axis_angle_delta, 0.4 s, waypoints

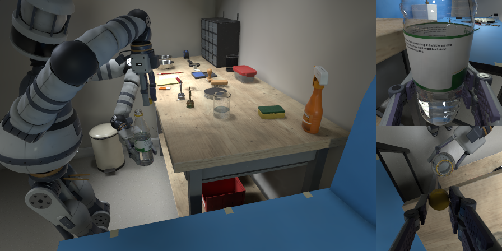R 349 -144 1063, 1 0 -100, 35 94 0, 30. L 318 -129 842, 40 -89 -20, -91 -41 -1, 59. Camera 317 -929 1352, 18 87 -45, 98 -22 -3

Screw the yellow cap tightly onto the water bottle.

right position: -3.5 2.3 -1.7; rotation: 0.00 0.05 1.00 20.3; gripper: 0.0
left position: 0.0 0.0 0.0; gripper: 5.0
